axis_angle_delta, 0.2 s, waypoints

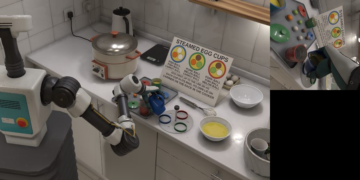R 391 -501 81, -14 -48 -87, 94 -35 4, 64, tips 18 5 126, 22 82 126, 4 85 126, -13 79 122, -27 88 110. Base. Camera -1059 -636 1236, 80 13 -59, 17 -99 0

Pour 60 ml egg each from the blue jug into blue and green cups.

position: 0.2 0.0 0.0; rotation: -0.94 0.34 -0.05 6.9; gripper: 4.9; thumb: -0.1 3.9 -0.6; index: -0.1 -2.3 -0.4; middle: 0.0 -1.3 -0.2; ring: 0.0 -0.5 -0.1; little: -0.1 0.0 0.0
base: 0.0 0.0 0.0
